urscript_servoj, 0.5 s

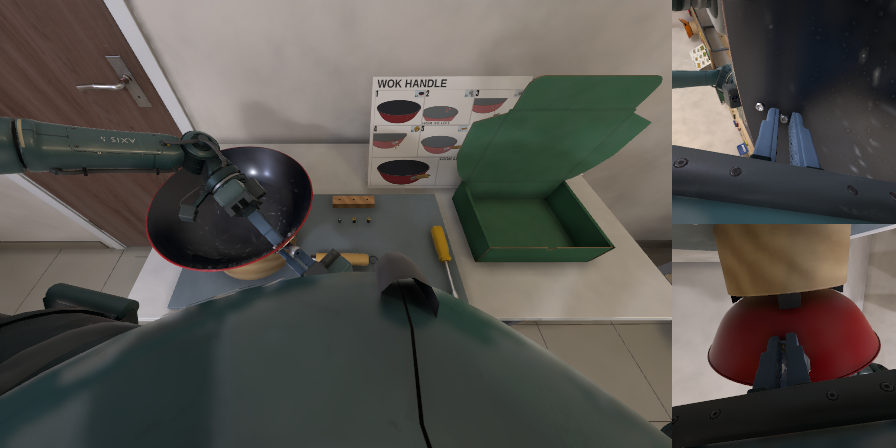R joints 5 17 -66 114 -26 -18 30, 303 153 946, 52 85 -6, -85 51 -13, 7. L joints 91 65 -120 107 -32 64 141, 317 180 965, -40 -75 -53, 55 26 -79, 13. Torso joints 448. Base. Head 12 55. Camera 99 15 1365, 56 12 -82, 21 -98 0
servoj([0.0874, 0.2919, -1.1595, 1.9945, -0.4613, -0.3099, 0.5157]) # right
rq_move(239) # right
servoj([1.5893, 1.1401, -2.0920, 1.8632, -0.5656, 1.1148, 2.4602]) # left
rq_move(224) # left
set_torso([0.448])
set_base([0.000, 0.000, 0.0000])
set_head([0.2097, 0.9612])

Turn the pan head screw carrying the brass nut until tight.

servoj([0.0927, 0.2897, -1.1621, 1.9909, -0.4580, -0.3149, 0.5156]) # right
rq_move(255) # right
servoj([1.6202, 1.1301, -2.1335, 1.8590, -0.5408, 1.1103, 2.5324]) # left
rq_move(255) # left
